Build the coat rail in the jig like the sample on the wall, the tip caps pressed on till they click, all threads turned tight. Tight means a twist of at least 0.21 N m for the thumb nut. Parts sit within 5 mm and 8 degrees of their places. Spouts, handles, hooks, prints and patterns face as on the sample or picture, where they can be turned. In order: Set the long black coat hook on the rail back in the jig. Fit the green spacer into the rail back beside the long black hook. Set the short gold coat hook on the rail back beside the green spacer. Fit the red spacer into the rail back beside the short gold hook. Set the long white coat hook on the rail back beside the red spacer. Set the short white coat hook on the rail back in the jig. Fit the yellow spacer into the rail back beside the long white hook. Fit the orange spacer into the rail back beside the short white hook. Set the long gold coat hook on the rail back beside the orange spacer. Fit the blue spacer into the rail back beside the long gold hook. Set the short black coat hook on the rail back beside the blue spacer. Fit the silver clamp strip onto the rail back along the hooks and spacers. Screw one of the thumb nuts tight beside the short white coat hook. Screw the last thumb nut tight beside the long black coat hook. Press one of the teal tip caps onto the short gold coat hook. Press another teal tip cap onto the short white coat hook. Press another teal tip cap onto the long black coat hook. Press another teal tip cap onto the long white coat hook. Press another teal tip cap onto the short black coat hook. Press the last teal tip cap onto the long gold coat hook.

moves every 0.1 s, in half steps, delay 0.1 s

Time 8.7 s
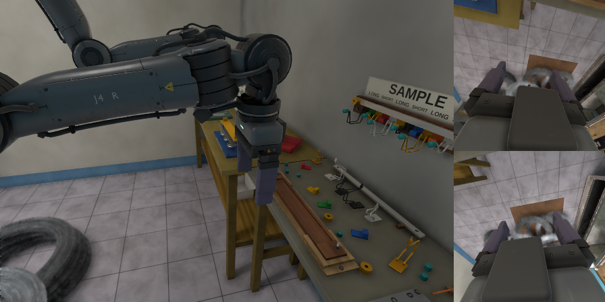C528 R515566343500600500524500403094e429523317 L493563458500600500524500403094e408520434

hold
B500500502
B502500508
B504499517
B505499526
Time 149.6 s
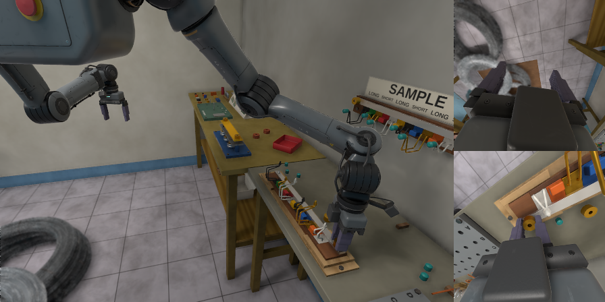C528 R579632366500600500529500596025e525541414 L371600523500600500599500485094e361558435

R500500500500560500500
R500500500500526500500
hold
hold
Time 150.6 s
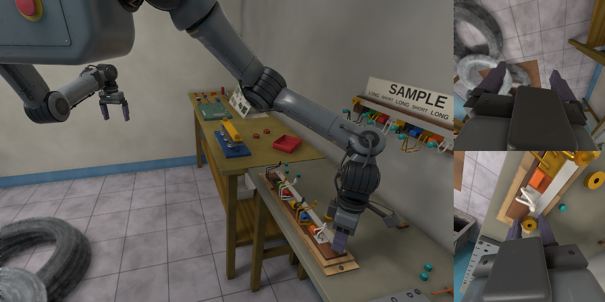C528 R579632366500600500554500584037e528538415 L371600523500600500599500485094e361558435

R500500500500496500500
R500500500500468500500
R500500500500436500500e476526488
R500500500500412500500
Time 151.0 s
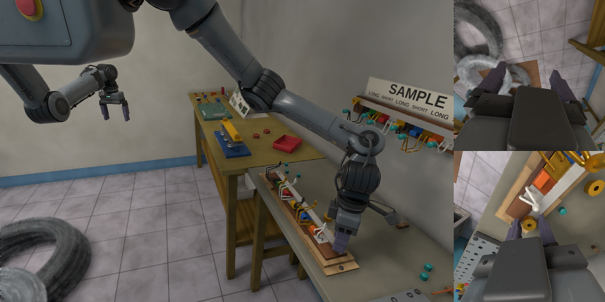C528 R579632366500600500531500595037e525541414 L371600523500600500599500485094e361558435

R498500499500394500500
R500500500500386500500
R500502500500386500500
R500500500502386501500e457534464
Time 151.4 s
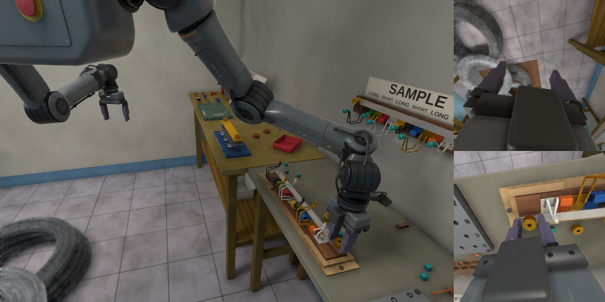C528 R579632366500600499450500587037e518548409 L371600523500600500599500485094e361558435

R500500500502386501500
R499500497500386500500
R500500500501386498500
R500500500500386500500
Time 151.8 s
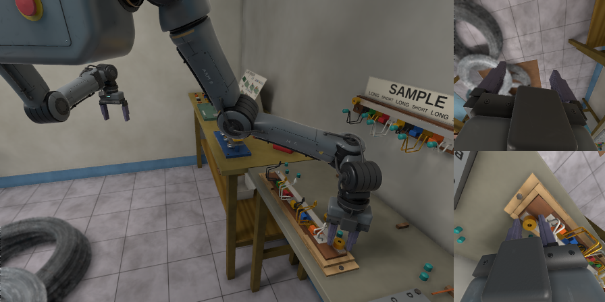C528 R579632366500600500401500517037e507555400 L371600523500600500599500485094e361558435

R500500500500386500500
R500500500502386501500
R500502500502386501500
R500500500503386499500
